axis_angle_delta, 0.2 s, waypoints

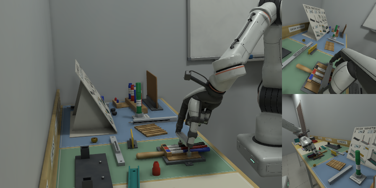R 472 238 70, 31 6 -95, 11 -99 -2, 85, tips 22 -6 177, 21 138 179, 9 63 89, -14 61 80, -31 59 73. Base. Camera 683 1458 483, -5 -98 -21, -100 6 -3

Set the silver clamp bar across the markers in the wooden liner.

position: -0.1 -0.1 -0.3; rotation: -0.41 0.80 0.43 1.2; gripper: 7.0; thumb: 0.1 1.6 0.2; index: 0.1 -1.5 0.3; middle: 0.0 -0.1 0.0; ring: -0.1 0.0 0.0; little: 0.1 0.0 0.1
base: 0.0 0.0 0.0
